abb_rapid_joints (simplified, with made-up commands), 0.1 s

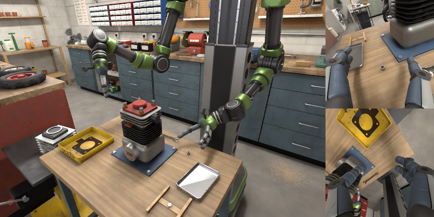R joints 22 15 107 40 -106 121, 535 -334 245, 0 0 -100, -59 -81 0, 70, tips 0 -45 145, 12 43 147, -12 43 146. L joints -10 -26 97 74 -43 -1, 435 75 73, 91 -22 -34, -32 -91 -26, 126, tips 0 74 146, 12 -71 147, -12 -71 148. Torso joints 690. Base. Camera 1027 395 549, -70 -56 -44, -61 79 -4
T_ROB_R: MoveAbsJ [22.5,15.0,106.9,40.5,-105.8,120.9], v10, fine, tool0;
T_ROB_R: g_MoveTo 70.2;
T_ROB_R: Set_thumb [0.0,-44.7,145.3];
T_ROB_R: Set_index [11.5,42.8,146.8];
T_ROB_R: Set_middle [-11.5,42.6,146.5];
T_ROB_L: MoveAbsJ [-10.2,-26.4,96.7,73.6,-43.3,-1.1], v10, fine, tool0;
T_ROB_L: g_MoveTo 126.1;
T_ROB_L: Set_thumb [0.0,73.5,146.0];
T_ROB_L: Set_index [11.5,-70.7,147.4];
T_ROB_L: Set_middle [-11.5,-71.0,147.7];
Set_torso [690.1];
Set_base [0.0,0.0,0.0];

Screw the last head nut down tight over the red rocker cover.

T_ROB_R: g_MoveTo 70.4;
T_ROB_R: Set_thumb [0.0,-44.8,145.3];
T_ROB_R: Set_index [11.5,43.1,146.9];
T_ROB_R: Set_middle [-11.5,42.9,146.5];
T_ROB_L: MoveAbsJ [-10.2,-26.4,96.6,73.6,-43.3,-1.1], v10, fine, tool0;
T_ROB_L: g_MoveTo 125.9;
T_ROB_L: Set_thumb [0.0,75.3,145.7];
T_ROB_L: Set_index [11.5,-74.1,146.8];
T_ROB_L: Set_middle [-11.5,-74.5,147.1];
Set_base [-0.1,0.0,0.0];
